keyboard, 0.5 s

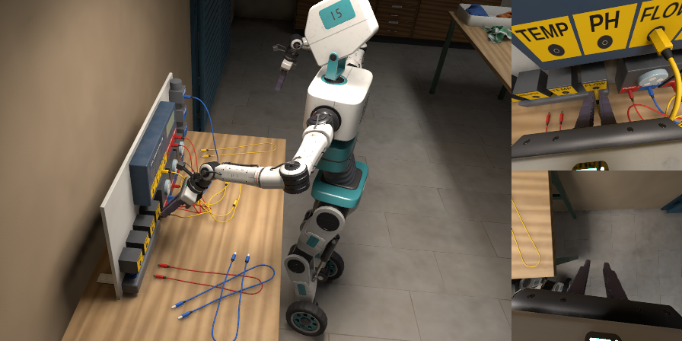R 179 1083 2198, -24 97 6, 26 0 97, 32. L -259 1142 1275, -63 77 5, 8 0 100, 12. Base. Camera 1274, 3 59 80, 100 -6 0

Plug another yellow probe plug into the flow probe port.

L> a8 r1 w1 j1 x12
